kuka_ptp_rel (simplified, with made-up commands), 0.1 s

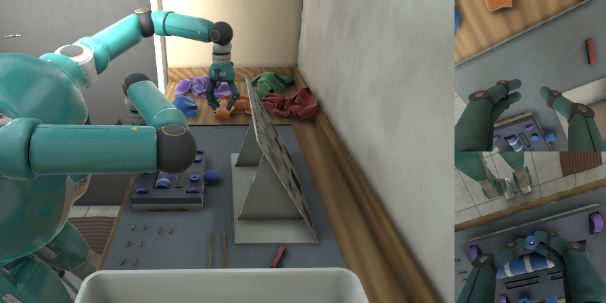R joints 108 19 -71 115 85 -96 42, 284 88 61, 0 0 -100, 24 97 0, 13, tips 0 -15 144, 12 14 146, -12 15 146. L joints 108 91 -78 102 -77 87 8, 496 359 134, 0 -1 -100, 89 -45 1, 30, tips 0 24 145, 12 -23 146, -12 -22 146. Torso joints 401. Base. Camera 490 -807 606, 2 87 -49, 100 -2 0

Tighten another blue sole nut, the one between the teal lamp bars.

R: GRIP(0.0)
L: GRIP(29.6)
